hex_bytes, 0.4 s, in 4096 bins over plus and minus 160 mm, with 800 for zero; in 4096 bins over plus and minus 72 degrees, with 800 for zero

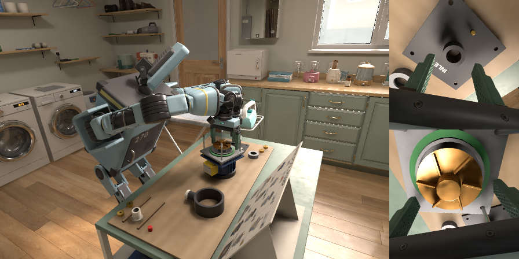R 114 486 964, 0 100 -2, -80 1 60, 110. L 181 551 1167, 0 100 1, 1 -1 100, 56. Base. Camera 633, -2 39 92, 100 5 0

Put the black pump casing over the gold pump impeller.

9E57965E87F47F88EB0008008008008008008007D9800800800
